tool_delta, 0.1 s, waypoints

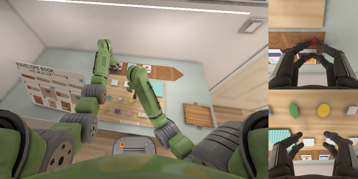R 19 618 356, 3 97 25, -99 0 13, 58, tips 18 -37 146, 18 37 146, -18 37 147, -18 -37 147. L -170 663 583, 3 98 19, -99 -1 16, 17, tips 18 17 147, 18 -16 146, -18 -8 144, -18 5 144. Base. Head 0 60. Camera 684, 0 87 50, 100 0 0

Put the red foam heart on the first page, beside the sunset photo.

R551511488500503500501t501500500i500500500m500500500r500499499 L502500506500500500485t500491497i500512496m500504498r500496498 B500500500 E501495
